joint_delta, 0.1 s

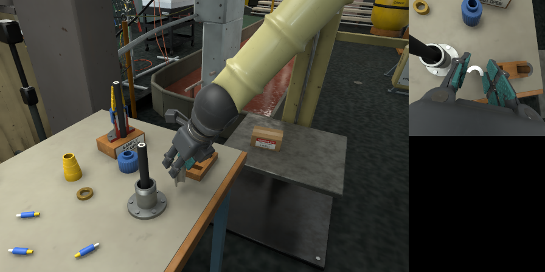R joints 129 35 15 113 54 26 95, 774 -326 89, 50 0 -86, 0 -100 0, 37. Torso joints 675. Camera 346 19 513, 60 -60 -53, -69 -72 4

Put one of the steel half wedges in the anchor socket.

R555461448505542416434491
